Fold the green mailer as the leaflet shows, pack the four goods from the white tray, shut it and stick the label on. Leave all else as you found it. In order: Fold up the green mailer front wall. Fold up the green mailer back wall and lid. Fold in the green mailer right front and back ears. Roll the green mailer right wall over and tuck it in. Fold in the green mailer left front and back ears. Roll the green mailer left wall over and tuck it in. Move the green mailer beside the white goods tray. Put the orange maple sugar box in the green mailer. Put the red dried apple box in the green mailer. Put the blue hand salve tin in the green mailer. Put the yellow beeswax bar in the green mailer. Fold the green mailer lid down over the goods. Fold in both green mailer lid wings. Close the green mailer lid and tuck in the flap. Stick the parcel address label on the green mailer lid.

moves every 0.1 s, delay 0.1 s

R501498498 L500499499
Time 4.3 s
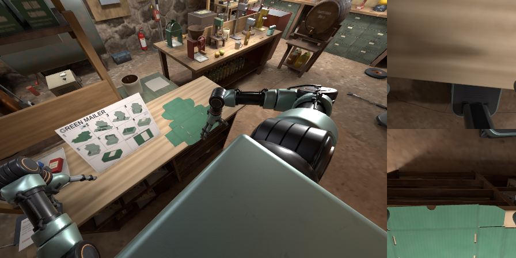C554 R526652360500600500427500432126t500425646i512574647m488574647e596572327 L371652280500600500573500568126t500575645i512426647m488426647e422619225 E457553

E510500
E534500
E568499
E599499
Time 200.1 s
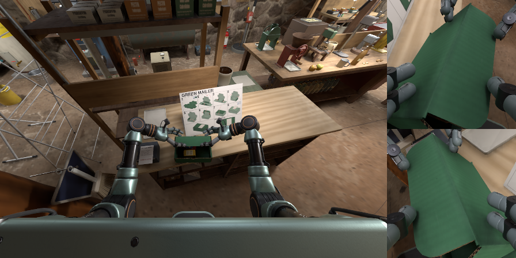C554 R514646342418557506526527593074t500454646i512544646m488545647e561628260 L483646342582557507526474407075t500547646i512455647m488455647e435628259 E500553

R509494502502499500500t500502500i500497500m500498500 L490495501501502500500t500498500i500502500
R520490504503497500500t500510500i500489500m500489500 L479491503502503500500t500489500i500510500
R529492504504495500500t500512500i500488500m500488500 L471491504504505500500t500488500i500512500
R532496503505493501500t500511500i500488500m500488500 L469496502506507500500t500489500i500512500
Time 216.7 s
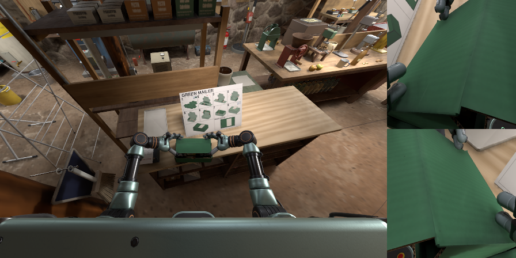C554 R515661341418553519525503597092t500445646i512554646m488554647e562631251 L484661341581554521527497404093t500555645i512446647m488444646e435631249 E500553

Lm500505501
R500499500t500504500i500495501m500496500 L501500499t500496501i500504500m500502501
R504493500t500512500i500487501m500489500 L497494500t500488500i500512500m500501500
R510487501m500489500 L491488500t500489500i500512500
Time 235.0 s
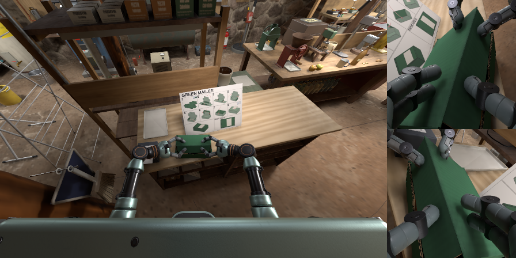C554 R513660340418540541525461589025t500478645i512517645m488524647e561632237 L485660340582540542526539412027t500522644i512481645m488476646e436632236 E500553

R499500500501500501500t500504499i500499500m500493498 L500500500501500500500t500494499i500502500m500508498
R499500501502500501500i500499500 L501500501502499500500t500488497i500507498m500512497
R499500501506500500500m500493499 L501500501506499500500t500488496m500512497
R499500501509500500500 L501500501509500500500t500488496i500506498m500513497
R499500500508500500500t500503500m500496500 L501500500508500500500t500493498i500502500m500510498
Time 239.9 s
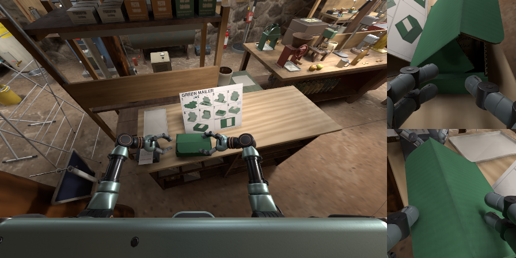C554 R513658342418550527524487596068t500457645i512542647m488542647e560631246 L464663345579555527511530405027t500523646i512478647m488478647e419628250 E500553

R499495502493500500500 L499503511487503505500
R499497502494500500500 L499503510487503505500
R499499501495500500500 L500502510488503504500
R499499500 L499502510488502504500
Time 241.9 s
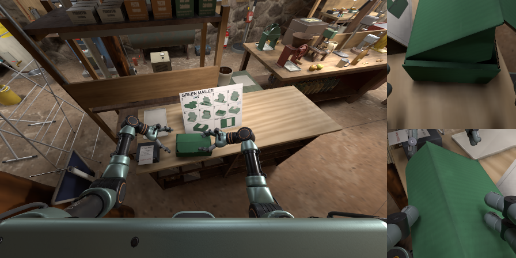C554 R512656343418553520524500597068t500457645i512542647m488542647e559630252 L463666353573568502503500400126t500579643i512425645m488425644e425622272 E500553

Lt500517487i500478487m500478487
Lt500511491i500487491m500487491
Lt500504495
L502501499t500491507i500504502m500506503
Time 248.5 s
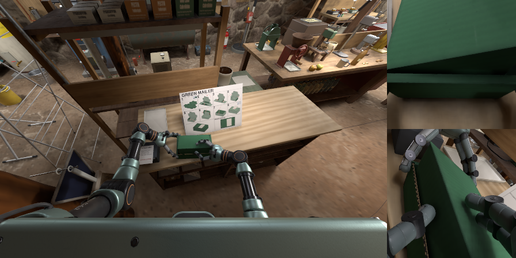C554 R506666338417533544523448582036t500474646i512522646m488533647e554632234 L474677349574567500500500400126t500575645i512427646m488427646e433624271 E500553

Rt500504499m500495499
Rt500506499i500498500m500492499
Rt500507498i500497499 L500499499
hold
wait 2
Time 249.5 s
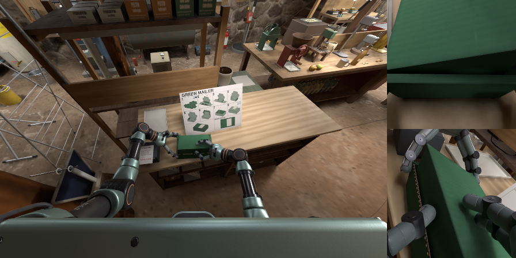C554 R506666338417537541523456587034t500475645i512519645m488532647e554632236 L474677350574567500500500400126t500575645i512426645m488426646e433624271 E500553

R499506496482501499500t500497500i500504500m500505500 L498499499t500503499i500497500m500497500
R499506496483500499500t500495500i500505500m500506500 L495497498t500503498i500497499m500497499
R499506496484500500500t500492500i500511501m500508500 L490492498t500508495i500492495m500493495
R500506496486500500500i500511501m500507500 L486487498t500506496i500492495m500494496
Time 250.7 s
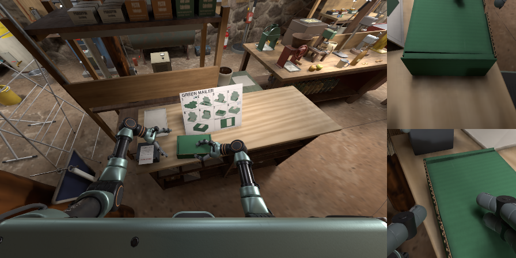C554 R506670337417551523523493597055t500465645i512533646m488541646e554632245 L461666349574567500500500400126t500584640i512417642m488417641e424623270 E500553

Rm500502501
hold
hold
L501500501
Rm500502502
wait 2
R500500498t500497500i500504500m500506501 L498498493505500500500t500492505i500507505m500509505
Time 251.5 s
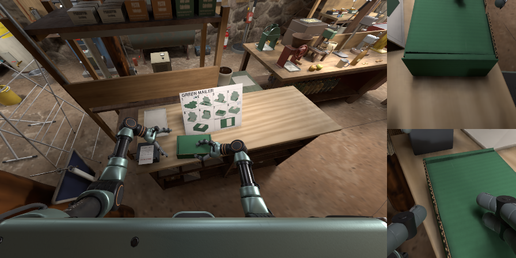C554 R505670337417551523523493597054t500465645i512534646m488540647e554632245 L462666350574567500500500400126t500584640i512417641m488417641e424623271 E500553

R500494498 L496497485510499501500t500489505i500511505m500512505
R500485498t500497500i500503500m500506500 L495496480512499502500t500489505i500512505m500512505
R501477500m500502500 L496495480512499501500t500491502i500512502m500510502
R509475504499501500500m500496499 L496496480512500501500t500495501i500513501m500514501
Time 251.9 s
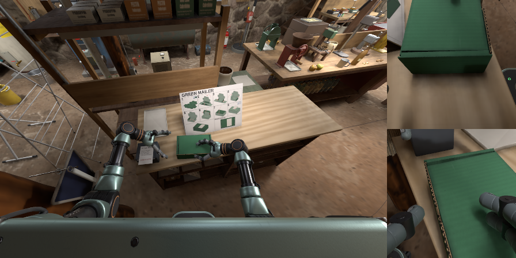C554 R506667336417552522523495597061t500463645i512537646m488545647e554631243 L460666344573568508501511401126t500575645i512427646m488427646e421626260 E500553

R517477510498503501500m500493499 L496497481512500502500t500497500i500512500m500512500
R523484516496506502500m500492499 L496497483512500502500t500495500i500511500m500511500
R526491519495509502500m500495500 L496498483512500501500t500490500i500511500m500511500
R527494521495510502500 L495499483512500501500t500490500i500511500m500511500
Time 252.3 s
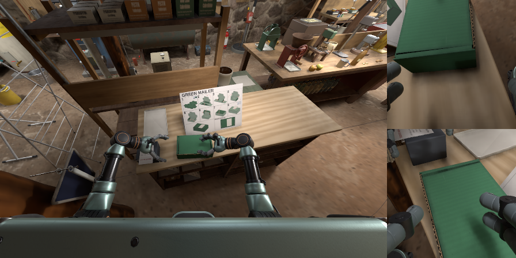C554 R510659339418552523526497597060t500462645i512537646m488541647e559631247 L459664338572567519501526403112t500569646i512440647m488441647e416628246 E500553

R526494520495510502500 L494499483512499501500t500490500i500511500m500511500
R526494520494510502500 L492499483512499501500t500491500i500511500m500511500
R526494520494511501500 L492499483512500501500t500491500i500511500m500511500
R526494520495511501500 L492500485512501502500t500491500i500512500m500512500
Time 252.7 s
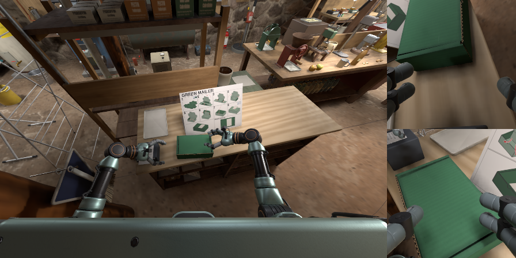C554 R522657349420552531540507591058t500462645i512537646m488537647e568630251 L455664331570564532501544410084t500556646i512455647m488455647e409626233 E500553

R526494521495511501500 L491500486512500502500t500491500i500512500m500512500
R526494521494510502500 L491501487512500501500t500490500i500512500m500512500
R524495518495509502500 L490501487512500501500t500490500i500512500m500512500
R515496511497506501500 L489501488512500501500t500490500i500507500m500506500
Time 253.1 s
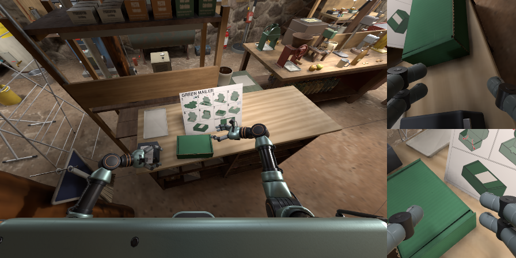C554 R533655359425553539553515583058t500462645i512537646m488537647e575627256 L451664326569559542499559419059t500545646i512469647m488469647e402622222 E500553

L489502488512500501500t500488500i500506500m500506500
L489502488512500501500t500488500i500504500m500504500
L488502488512500501500t500487500
L488502488512501502500t500495499i500505499m500505499
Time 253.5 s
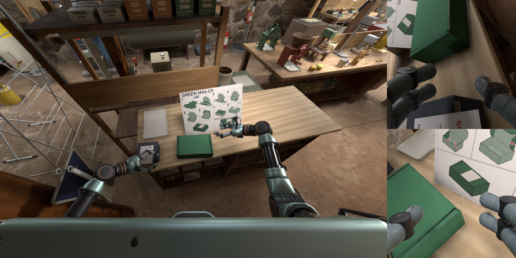C554 R537654362426554541557518580058t500462645i512537646m488537647e577626258 L447665321568552552498572430037t500531646i512477647m488477647e396617214 E500553

L488503489512500502500t500487495i500512496m500512496
L488503489512500501500t500497500i500500499m500500499
L487502489512500501500t500499501i500497501m500497501
L487502489512500502500i500494502m500494502
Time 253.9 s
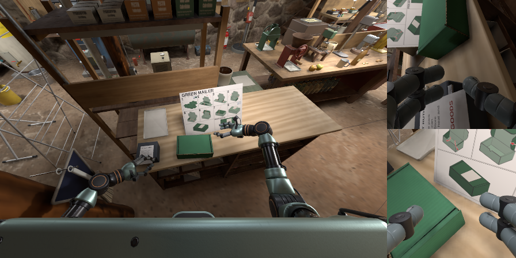C554 R537654362426554541558518580058t500462645i512537646m488537647e577626258 L442666317567544560496582444017t500519643i512485645m488485645e392611209 E500553

L487503489512500502500
L486503490512500502500
L486502490513501501500
L487502490513501501500
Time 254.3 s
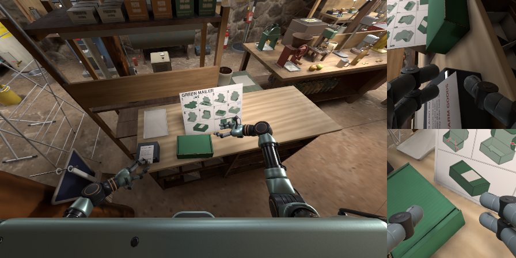C554 R537654362426554541558518580058t500462645i512537646m488537647e577626258 L436667314566535566494591458025t500522646i512479647m488479647e390608206 E500553

L486503490512500501500
L486503490512500502500
L486502490512500502500
L486502490512500501500
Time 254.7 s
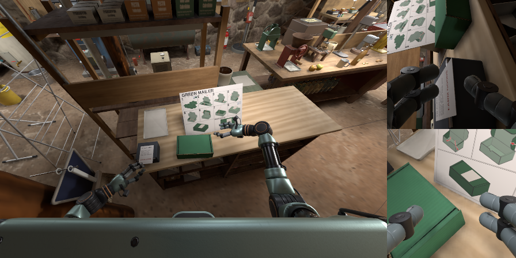C554 R537654362426554541558518580058t500462645i512537646m488537647e577626258 L430668310567525570493596472026t500522646i512479647m488479647e390607204 E500553

L487502491512499501500
L492501494508499501500
hold
R501499499
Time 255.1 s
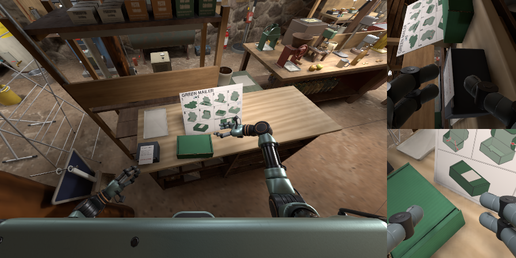C554 R537654362426554541558518580058t500462645i512537646m488537647e577626258 L424669307566514574491599489026t500522646i512479647m488479647e391608204 E500553

hold
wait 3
L501499498
hold
hold
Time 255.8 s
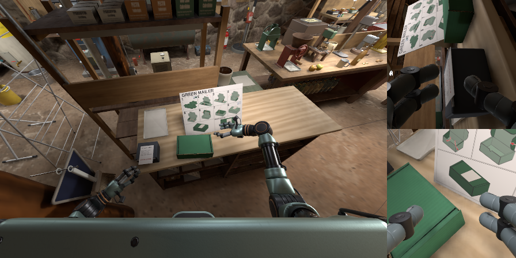C554 R537654362426554541558518580058t500462645i512537646m488537647e577626258 L425669307566514574491599489026t500522646i512479647m488479647e391608204 E500553

hold
L502501511
L504503522500501500500
L506503527
L506503524
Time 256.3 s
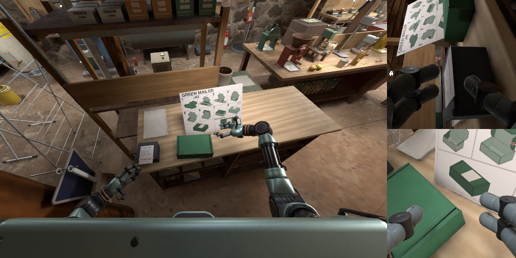C554 R537654362426554541558518580058t500462645i512537646m488537647e577626259 L425670311566514574491599490026t500522646i512479647m488479647e393611207 E500553

L505501519
L504500513
hold
L501499501
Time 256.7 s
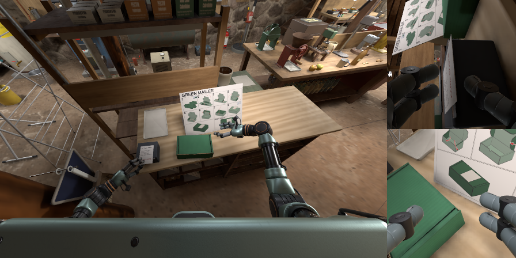C554 R537654362426554541558518580058t500462645i512537646m488537647e577626258 L427671319566514574491599490026t500522646i512479647m488479647e396616212 E500553

hold
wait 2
L500499499
hold
L499499499
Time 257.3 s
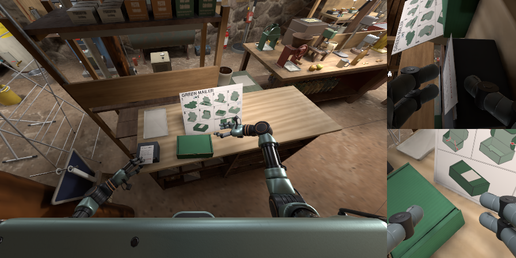C554 R537654362426554541558518580058t500462645i512537646m488537647e577626258 L428671320566514574491599489026t500522646i512479647m488479647e397616213 E500553

hold
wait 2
Lt500495500i500505500m500505500
hold
Lt500495500i500505500m500505500
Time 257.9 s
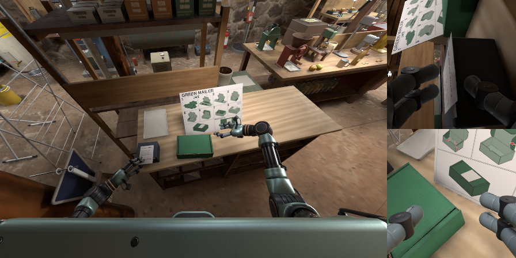C554 R537654362426554541558518580058t500462645i512537646m488537647e577626258 L427671320566514574491599489025t500522646i512479647m488479647e397616213 E500553

Lt500495500i500505500m500505500
Lt500495500i500505500m500505500
Lt500495500i500505500m500505500
Lt500495500i500505500m500505500
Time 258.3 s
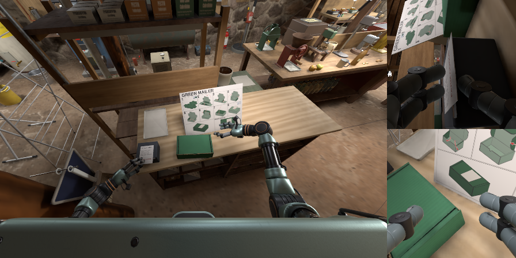C554 R537654362426554541558518580058t500462645i512537646m488537647e577626258 L427671320566514574491599489011t500514646i512486647m488486647e397616213 E500553

Lt500495500i500505500m500505500
Lt500495500i500505500m500505500
Lt500495500i500505500m500505500
Lt500497499i500502499m500503499
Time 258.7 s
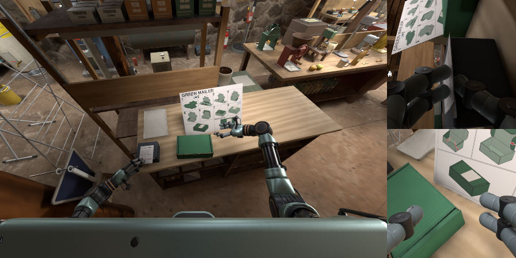C554 R537654362426554541558518580058t500462645i512537646m488537647e577626258 L427671320566514574491599489000t500509646i512492647m488492647e397616213 E500553

Lt500494497i500504498m500504498
Lt500492495i500506496m500506496
Lm500506497
Lt500492496i500507497m500507497
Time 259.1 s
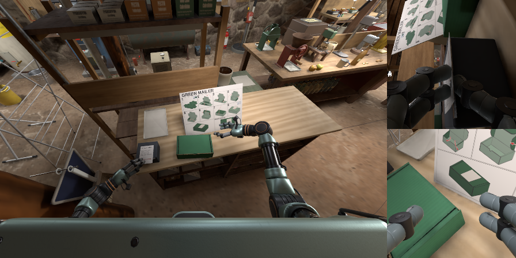C554 R537654362426554541558518580058t500462645i512537646m488537647e577626258 L427671320566514574491599489000t500507645i512493647m488493647e397616213 E500553

hold
hold
hold
L500496498
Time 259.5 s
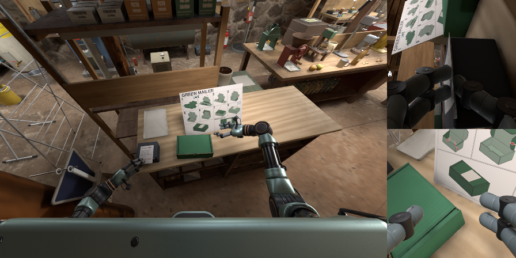C554 R537654362426554541558518580058t500462645i512537646m488537647e577626258 L427671320566514574491599489000t500507645i512493646m488494646e397616213 E500553

L500491498
L500483498
L500475498
L500467499t500488495
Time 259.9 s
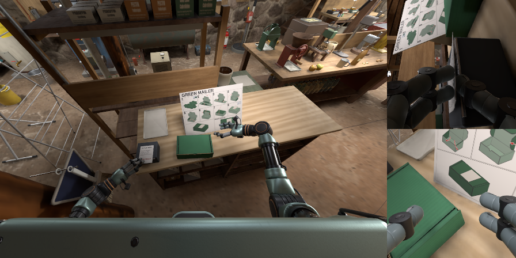C554 R537654361426554541558518580058t500462645i512537646m488537647e577626258 L427668320566515574490599489000t500511646i512495645m488496645e395614211 E500553

L502464498
L501476497t500490496i500505499m500504499
L501488499i500506498m500505498
hold
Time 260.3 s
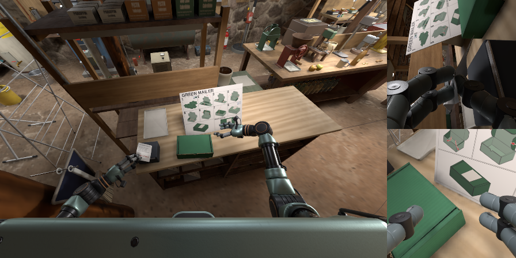C554 R537654362426554541558518580058t500462645i512537646m488537647e577626259 L427656320566514574490599489000t500509646i512496646m488497645e386606210 E500553

Lt500493497i500504498m500502499
hold
L507494504501502500500t500494497
L518484513500505500500m500503499
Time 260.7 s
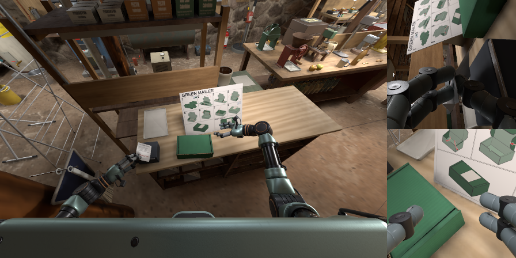C554 R537654362426554541558518580058t500462645i512537646m488537647e577626258 L427656320566514573491599489000t500509646i512496645m488497645e386606209 E500553

L527479522500507500500
L532484528500509500500
L534491530501510500500
L534496530500510500500i500505498m500504499
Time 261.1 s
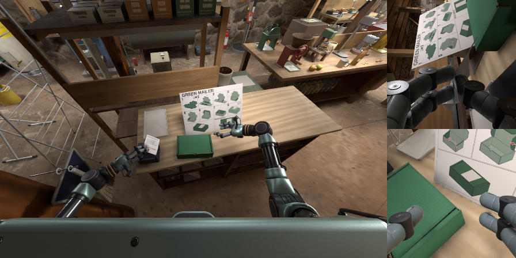C554 R537654362426554541558518580058t500462645i512537646m488537647e577626258 L439649330574513566490599491000t500509646i512496645m488497645e390612215 E500553

L528498523499508501500t500493497i500506497m500505498
L514499511t500492497i500507497
Li500507496m500505497
L499499498t500494498i500505498m500503499
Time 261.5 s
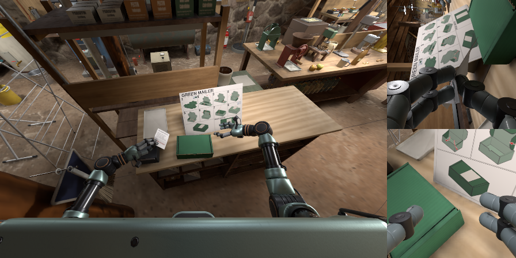C554 R537654361426554541558518580058t500462645i512537646m488537647e577626258 L448649337579514559489599491000t500510646i512496645m488497645e400621225 E500553

hold
B499496502
B495484509
B490469517
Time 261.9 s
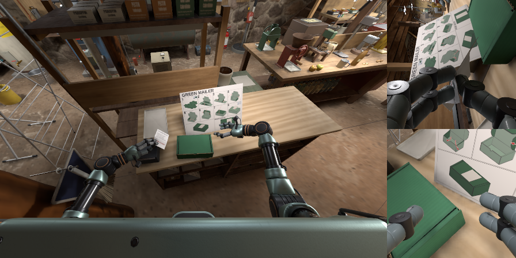C554 R538654361426554541558518580058t500462645i512537646m488537647e578626258 L448649337579514559489599491000t500510646i512497645m488497645e401621225 E500553

B487456524
B485450527
B486452526
B489462520
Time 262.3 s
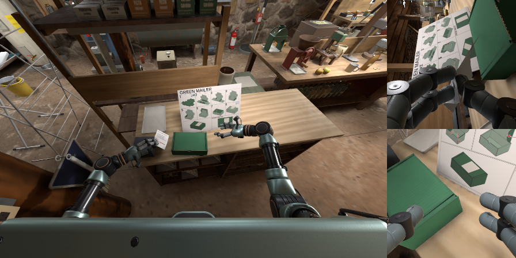C554 R538654361426554541558518580058t500462645i512537646m488537647e575626258 L448649337579514559488599491000t500510646i512497645m488497645e397621227 E500553

L495501502500500499500 B493477512
L493502503
hold
hold
